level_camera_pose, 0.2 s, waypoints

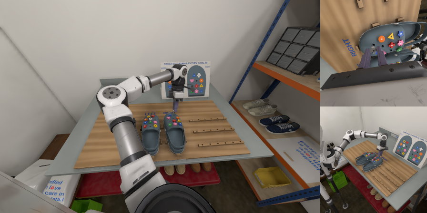R 91 444 481, -4 97 -25, 8 -25 -96, 20. Base. Camera 571, 0 66 75, 100 0 0
R523611370496597475508475404020 B500500500

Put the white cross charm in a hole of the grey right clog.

R523615370496597475508475403000 B499500500
